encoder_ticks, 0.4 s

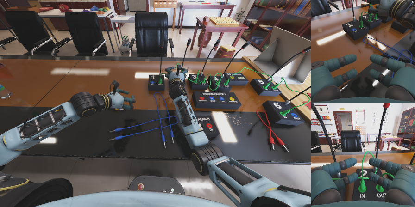R joints 31 -11 -17 75 -50 -28 137, 733 -80 139, 100 -2 -3, -2 -100 0, 22, tips 19 -19 109, 19 18 109, -19 19 109, -19 -19 109. L joints 16 68 -27 134 49 -42 112, 492 159 111, 69 -50 -53, -59 -81 0, 24, tips 19 20 109, 19 -20 109, -19 -21 109, -19 20 109. Torso joints 573. Base. Head 4 50. Camera 130 7 509, 64 4 -77, 7 -100 0
2395,1927,1857,2901,1482,1733,3605,22,19,-19,109,19,18,109,-19,19,109,-19,-19,109,2232,2821,1738,3573,2608,1568,3324,24,19,20,109,19,-20,109,-19,-21,109,-19,20,109,573,0,0,2048,2094,2617

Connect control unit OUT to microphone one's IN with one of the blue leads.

2382,1945,1843,2938,1545,1726,3558,24,19,-20,109,19,20,109,-19,20,109,-19,-20,109,2284,2787,1709,3567,2627,1498,3305,24,19,20,109,19,-21,109,-19,-21,109,-19,20,109,574,0,0,2048,2096,2617
